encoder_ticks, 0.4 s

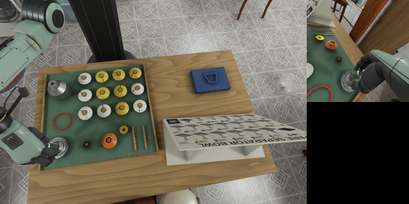R joints 23 32 73 28 -81 -50, 716 -150 84, -1 0 -100, 88 48 -1, 37, tips 20 28 149, 31 84 150, 8 84 150, -13 48 79. Torso joints 737. Base. Camera 821 172 707, -34 11 -94, 15 99 6
2307,2408,2877,2371,1125,1481,37,20,28,149,31,84,150,8,84,150,-13,48,79,737,0,0,2048

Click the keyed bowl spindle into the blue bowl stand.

2307,2399,2846,2375,1164,1460,37,20,28,149,31,85,150,8,84,150,-13,48,79,737,0,0,2048
